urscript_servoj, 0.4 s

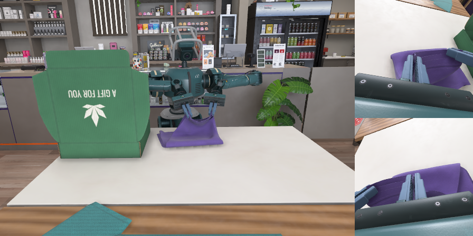R joints 102 45 -97 120 -135 71 -89, 546 -128 137, 81 10 -58, -1 -98 -18, 7. L joints 99 32 -96 110 48 -51 69, 551 -9 138, 70 -46 -54, -51 -86 7, 7. Torso joints 248. Base. Camera 1609 -460 472, -92 24 -30, 25 97 -2
servoj([1.7767, 0.7771, -1.6850, 2.0946, -2.3555, 1.2345, -1.5448]) # right
rq_move(240) # right
servoj([1.7324, 0.5522, -1.6679, 1.9188, 0.8341, -0.8912, 1.2047]) # left
rq_move(239) # left
set_torso([0.248])
set_base([0.000, 0.000, 0.0000])

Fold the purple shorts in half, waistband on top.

servoj([1.6892, 0.7833, -1.7470, 2.1939, -2.6249, 1.2787, -1.4126]) # right
servoj([1.6150, 0.5816, -1.6851, 2.0214, 0.5156, -0.9232, 1.3450]) # left
